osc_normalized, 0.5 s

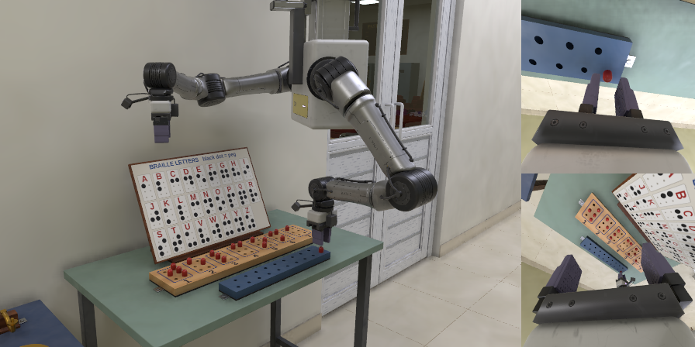R 540 178 396, 0 0 -100, 0 -100 0, 94. L 45 161 45, 0 0 -100, -82 -57 0, 26. Base. Camera 457 1499 581, -15 -96 -22, -99 15 1

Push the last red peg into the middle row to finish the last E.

[0.000, 0.000, 0.000, 0.000, 0.000, 0.000, -1.00, -0.002, 0.009, -0.051, 0.000, 0.000, 0.000, 0.44, 0.000, 0.000, 0.000]
